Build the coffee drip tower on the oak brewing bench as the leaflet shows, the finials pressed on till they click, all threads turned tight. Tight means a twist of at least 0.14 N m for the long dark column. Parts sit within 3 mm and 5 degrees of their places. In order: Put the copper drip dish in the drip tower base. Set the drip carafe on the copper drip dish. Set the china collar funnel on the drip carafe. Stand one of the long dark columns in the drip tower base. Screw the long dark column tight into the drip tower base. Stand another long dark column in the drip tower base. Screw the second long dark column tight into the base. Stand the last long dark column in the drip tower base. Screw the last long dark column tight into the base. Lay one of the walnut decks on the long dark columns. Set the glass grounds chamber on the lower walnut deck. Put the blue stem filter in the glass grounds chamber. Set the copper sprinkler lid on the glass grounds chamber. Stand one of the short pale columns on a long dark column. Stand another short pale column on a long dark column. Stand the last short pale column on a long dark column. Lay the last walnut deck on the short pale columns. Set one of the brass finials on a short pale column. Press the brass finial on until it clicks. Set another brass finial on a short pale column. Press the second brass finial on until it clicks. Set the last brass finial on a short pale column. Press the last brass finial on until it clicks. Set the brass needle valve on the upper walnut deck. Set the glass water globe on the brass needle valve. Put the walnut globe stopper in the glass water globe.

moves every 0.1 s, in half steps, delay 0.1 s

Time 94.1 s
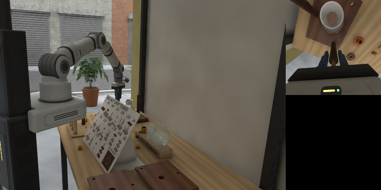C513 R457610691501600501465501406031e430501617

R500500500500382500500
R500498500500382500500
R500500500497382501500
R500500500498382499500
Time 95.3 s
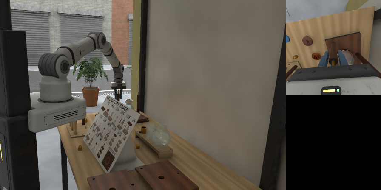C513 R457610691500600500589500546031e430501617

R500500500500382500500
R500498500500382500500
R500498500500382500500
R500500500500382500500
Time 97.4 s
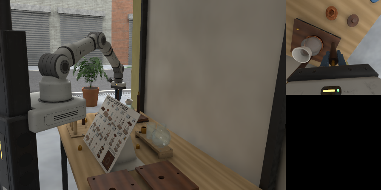C513 R457610691500600500418500557023e430501617

R499498502500614500500
R500498500501618498500
R500498500501620498500
R500498500500620500500
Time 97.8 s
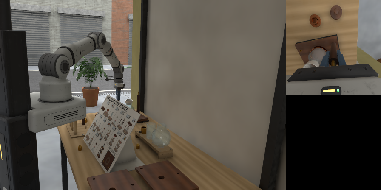C513 R457610691500600500471500596023e430501617

R500498500500618500500
R500498500500618500500
R500498500500618500500
R500498500500618500500
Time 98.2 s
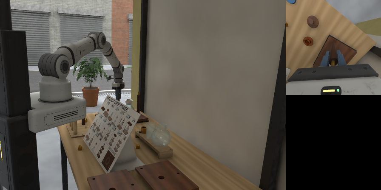C513 R457610691500600500561500579023e430501617

R500498500500618500500
R500498500500618500500
R500498500501618498500
R500498500501618498500
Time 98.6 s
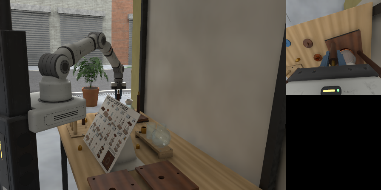C513 R457610691500600500598500518023e430502617

R500498500500618500500
R500498500500618500500
R500498500500620500500
R498498499500620500500
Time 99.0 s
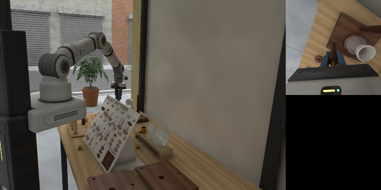C513 R457610691500600500579500439023e430502617

R498498499501618498500
R500498500500618500500
R499498502500618500500
R497496501500618500500
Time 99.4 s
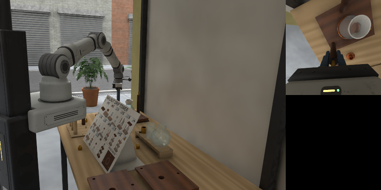C513 R457610691500600500507500400023e430501617

R499496502500618500500
R499496502500618500500
R499496502501618498500
R499496502501618498500
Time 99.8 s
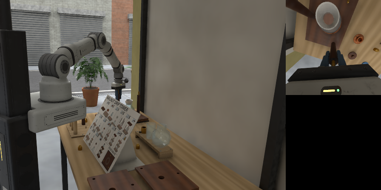C513 R457610691500600500431500428023e430502617

R499496502500618500500
R499496502500612500510
R499496502500572500508
R499496502500530500500
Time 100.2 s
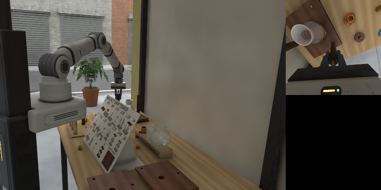C513 R457610691500600500400500509024e430502617

hold
R499500497500492500500
R501500498500452500500
R501500498500410500500
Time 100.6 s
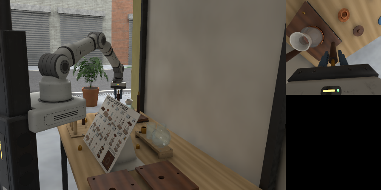C513 R457610691500600500401500513031e430501617

R500500500500386500500
R500500500500382500500
R500500500500382500500
R500500500500382500500
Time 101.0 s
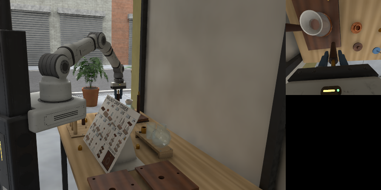C513 R457610691500600500417501445031e430501617

R498500499500382500500
R498498499500382500500
R500498500500382500500
R500498500500382500500
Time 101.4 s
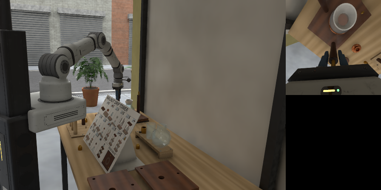C513 R457610691501600501496501400031e430501617

R500500500498382499500
R500500500498382499500
R500500500499382502500
R501500498499382502500
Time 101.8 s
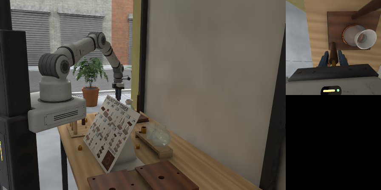C513 R457610691501600500571500430031e430501617

R501498498500382500500
R498498499500382500500
R500498500500382500500
R500500500500382500500
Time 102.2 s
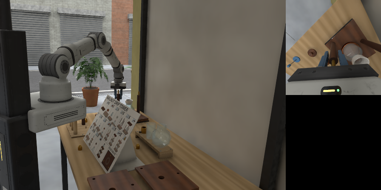C513 R457610691500600500600500495031e430501617

R500500500500382500500
R500500500500382500500
R500500500500382500500
R500500500500382500500
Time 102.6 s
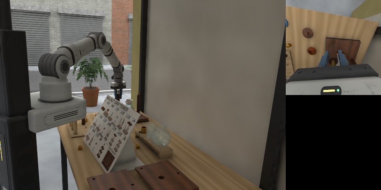C513 R457610691500600501570499571031e430501617

R500498500500382500500
R498498499500382500500
R500500500500382500500
R500500500500380500500
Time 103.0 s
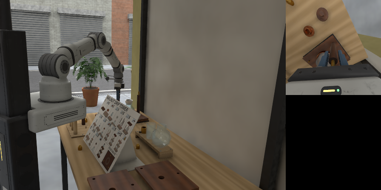C513 R457610691500600500484500599031e430501617

R500500500500380500500
R498498499500390500500
R498498499500430500500
R500498500500472500500
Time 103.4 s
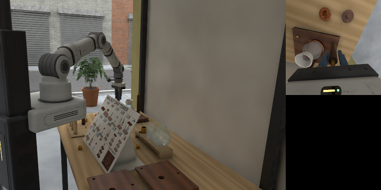C513 R457610691500600500423500563031e430501617

R501500498500494500500
hold
R500500500
R500498500500502500486
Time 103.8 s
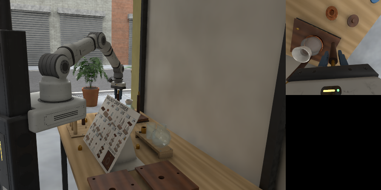C513 R457610691500600500415500553031e430501617

R500500500
hold
hold
hold
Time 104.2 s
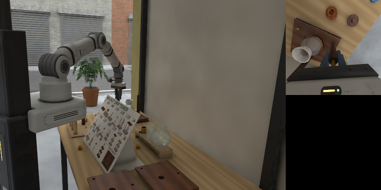C513 R457610691500600500416500553023e430501617

hold
R500500500500506500500
R500500500500546500500
R500500500500590500500
R500500500500614500500
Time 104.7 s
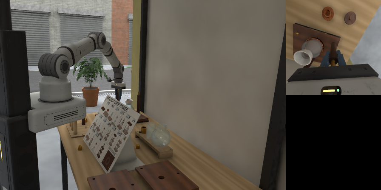C513 R457610691500600500436500577023e430502617

R500498500501616498500
R500498500501618498500
R500498500500618500500
R499498502500618500500
